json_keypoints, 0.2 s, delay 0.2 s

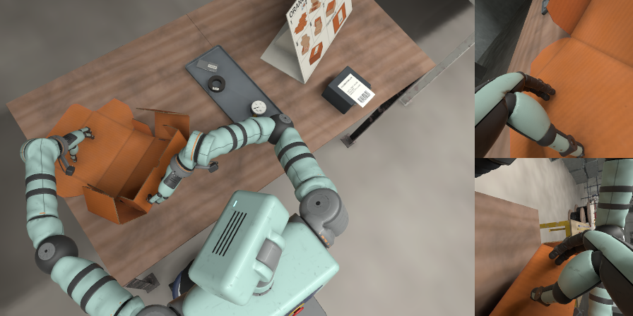R 404 53 153, 40 27 -88, -50 86 3, 48, tips 13 9 105, 18 70 105, 4 69 105. L 685 170 14, 1 -2 -100, -48 88 -2, 78, tips 13 6 104, 18 -84 105, 4 -84 105. Base. Camera 119 131 1179, 22 -29 -93, -57 -81 12
{"right": {"points": [356.1, 20.5, 257.8, 420.9, 23.2, 151.3, 387.0, 81.8, 153.7], "thumb": [12.9, 9.2, 104.7], "index": [17.9, 69.8, 105.5], "middle": [3.7, 69.2, 104.9]}, "left": {"points": [683.6, 172.2, 133.7, 661.2, 212.8, 12.8, 708.4, 127.4, 14.7], "thumb": [12.7, 5.9, 104.2], "index": [17.6, -84.2, 105.4], "middle": [3.5, -84.5, 105.0]}, "base": [0.0, 0.0, 0.000]}

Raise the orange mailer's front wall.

{"right": {"points": [439.3, 65.8, 286.1, 495.1, 62.7, 174.6, 461.8, 122.0, 177.0], "thumb": [13.0, 9.0, 104.7], "index": [17.8, 70.4, 105.5], "middle": [2.6, 69.5, 105.4]}, "left": {"points": [685.1, 171.6, 125.7, 660.9, 213.8, 5.6, 708.1, 127.9, 5.9], "thumb": [12.7, 5.6, 104.5], "middle": [3.5, -85.3, 106.4]}, "base": [0.1, -0.1, 0.000]}
